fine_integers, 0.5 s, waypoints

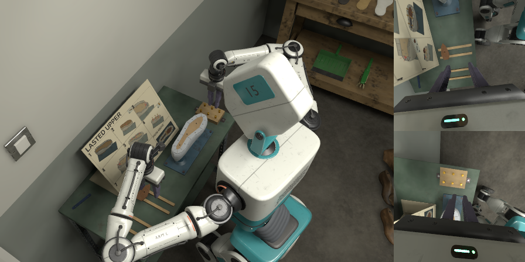R 447 -193 150, 1 1 -100, -97 -25 -1, 21. L 320 293 167, 0 -1 -100, -97 -25 0, 56. Base. Camera -216 607 1359, 41 -43 -81, -71 -70 1
44654,-19280,14956,-24767,19096,22,2062,31967,29293,16668,24851,-19150,106,5558,0,0,0

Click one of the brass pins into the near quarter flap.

44843,-21824,6472,-24820,19138,15,2062,32023,29305,16681,24857,-19153,98,5558,0,0,0
